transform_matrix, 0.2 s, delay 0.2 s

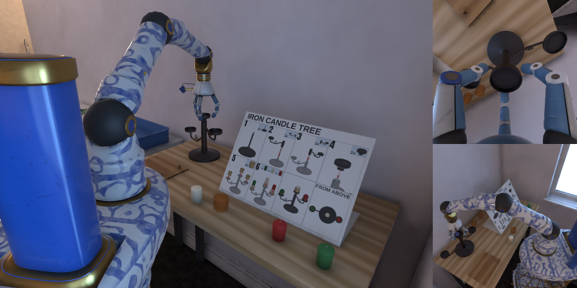R 636 -143 196, -1 0 -100, 98 -20 -1, 65, tips 0 -41 147, 35 20 146, -35 20 146. Base. Camera -481 -322 511, 92 10 -37, 11 -99 1
matrix: 0.203 0.979 -0.009 0.636 0.979 -0.203 0.000 -0.143 -0.002 -0.009 -1.000 0.196; gripper: 0.065; thumb: 0.000 -0.041 0.147; index: 0.035 0.020 0.146; middle: -0.035 0.020 0.146
base: 0.000 0.000 0.000

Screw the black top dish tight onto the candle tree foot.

matrix: -0.673 0.740 -0.009 0.637 0.740 0.673 0.004 -0.142 0.009 -0.004 -1.000 0.196; thumb: 0.000 -0.042 0.147; middle: -0.035 0.021 0.146
